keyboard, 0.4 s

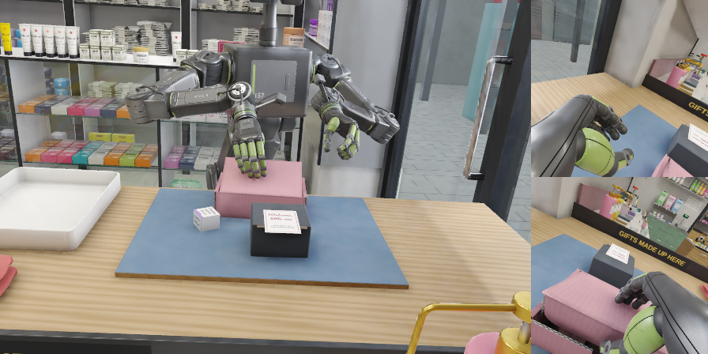R 13 392 1085, 26 94 -23, -2 -24 -97, 58, tips 15 10 125, 21 79 126, 4 87 125, -12 87 121, -28 79 109. L 198 334 1124, -38 55 -74, -84 13 52, 20, tips 15 -29 125, 21 -65 126, 4 -64 125, -13 -65 121, -27 -66 109. Base. Camera 1357, 2 35 94, 100 -6 0

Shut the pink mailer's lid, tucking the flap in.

R> r4 w12 z25 thumb 0 -15 0 index 0 13 0 middle 0 13 0 ring 0 8 0 little 1 13 -2
